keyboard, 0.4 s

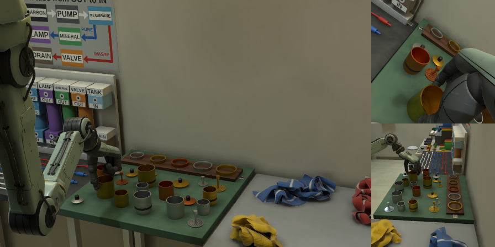R -301 838 1690, 0 100 0, 49 0 87, 36, tips 19 18 149, 19 93 150, 8 52 90, -13 48 80. Base. Camera 895, -1 36 93, 100 4 0

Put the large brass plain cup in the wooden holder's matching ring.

> d8 r53 w2 x17 thumb 1 10 -2 index 2 -10 -2 middle 0 0 -5 ring 0 0 -5
